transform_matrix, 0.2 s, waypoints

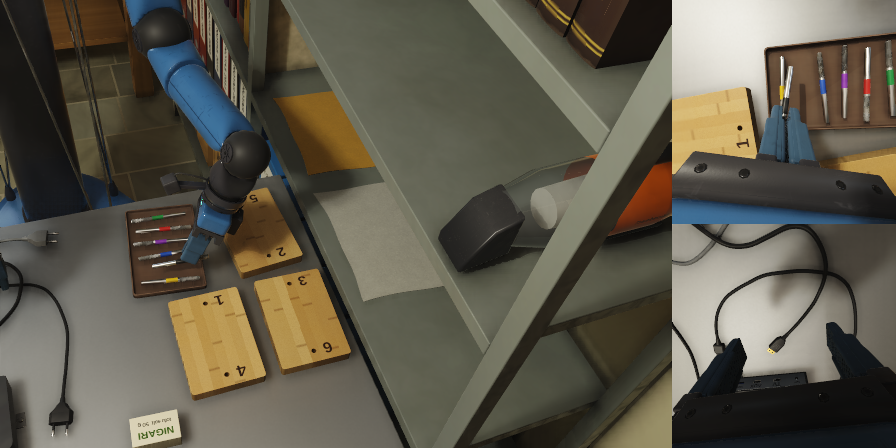R 558 -162 100, 0 0 -100, 0 100 0, 94. L 582 182 69, 2 -42 -91, -90 39 -20, 7. Camera 1306 -16 1035, -55 36 -76, 42 90 12
right matrix: -1.000 0.000 0.000 0.558 0.000 1.000 0.000 -0.162 0.000 0.000 -1.000 0.100; gripper: 0.094
left matrix: -0.439 -0.898 0.016 0.582 -0.817 0.392 -0.422 0.182 0.373 -0.198 -0.907 0.069; gripper: 0.007

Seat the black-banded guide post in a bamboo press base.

right matrix: -1.000 0.000 0.000 0.558 0.000 1.000 0.000 -0.162 0.000 0.000 -1.000 0.099
left matrix: -0.542 -0.837 0.078 0.604 -0.803 0.487 -0.343 0.195 0.249 -0.249 -0.936 0.082; gripper: 0.000
